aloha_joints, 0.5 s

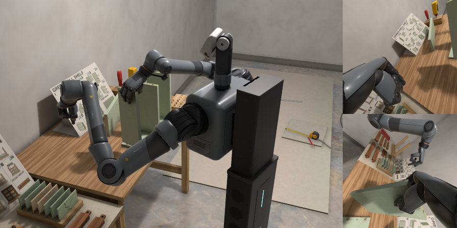R joints 64 47 -47 123 72 -65 -4, 509 57 306, 31 7 -95, 10 99 10, 11, tips 17 33 123, 25 60 125, 6 60 124, -14 61 120. L joints 24 54 7 116 60 -96 11, 561 355 301, 0 1 -100, -97 25 1, 0, tips 23 -43 81, 23 -47 124, 6 -44 75, -13 -40 67. Torso joints 621. Base. Camera -660 1115 1092, 57 -66 -48, -76 -65 -1
[0.426, 0.940, 0.126, 2.018, 1.044, -1.677, 0.200, 0.00, 0.023, -0.043, 0.081, 0.023, -0.047, 0.124, 0.006, -0.044, 0.075, -0.013, -0.040, 0.067, 1.121, 0.826, -0.823, 2.149, 1.262, -1.138, -0.075, 0.11, 0.017, 0.033, 0.123, 0.025, 0.060, 0.125, 0.006, 0.060, 0.124, -0.014, 0.061, 0.120, 0.621, 0.000, 0.000, 0.000]

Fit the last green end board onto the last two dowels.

[0.425, 0.940, 0.128, 2.020, 1.044, -1.677, 0.200, 0.00, 0.023, -0.044, 0.081, 0.024, -0.047, 0.124, 0.006, -0.044, 0.075, -0.013, -0.040, 0.066, 1.109, 0.882, -0.731, 2.069, 1.564, -1.169, -0.629, 0.00, 0.027, 0.084, 0.088, 0.022, 0.026, 0.106, 0.006, 0.041, 0.114, -0.014, 0.054, 0.117, 0.621, 0.000, 0.000, 0.000]
